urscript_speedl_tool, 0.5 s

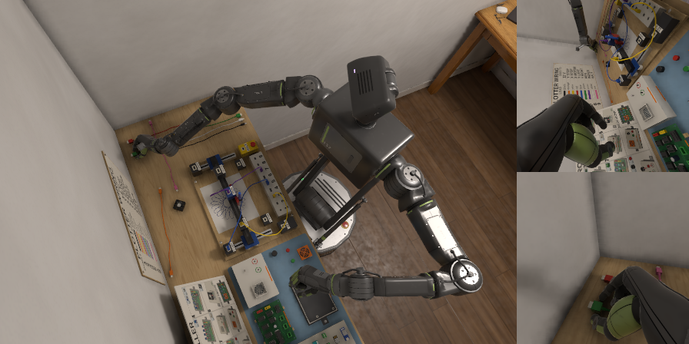R -482 1409 666, -58 76 -27, -43 -1 90, 14, tips 15 27 124, 15 67 125, 7 43 74, -10 40 66, -21 40 59. L 157 1180 89, -51 75 -42, 64 0 -77, 12, tips 15 -28 124, 15 -66 126, 7 -44 74, -10 -40 66, -22 -39 60. Base. Camera 1424, 3 92 38, 100 -3 0

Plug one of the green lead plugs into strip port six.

speedl(in_tool([-0.004, 0.001, 0.007, 0.00, -0.01, 0.02]), a=5) # right
rq_move(219) # right
set_thumb([-0.001, 0.000, 0.002]) # right
set_index([0.000, 0.000, 0.000]) # right
set_middle([0.000, 0.000, 0.000]) # right
set_ring([0.000, 0.000, 0.000]) # right
set_little([0.000, 0.000, 0.000]) # right
speedl(in_tool([0.001, 0.002, -0.001, 0.00, 0.00, 0.00]), a=5) # left
rq_move(224) # left
set_thumb([0.000, 0.000, 0.000]) # left
set_index([0.000, 0.000, 0.000]) # left
set_middle([0.000, 0.000, 0.000]) # left
set_ring([0.000, 0.000, 0.000]) # left
set_little([0.000, 0.000, 0.000]) # left
set_base([0.000, 0.000, 0.000])
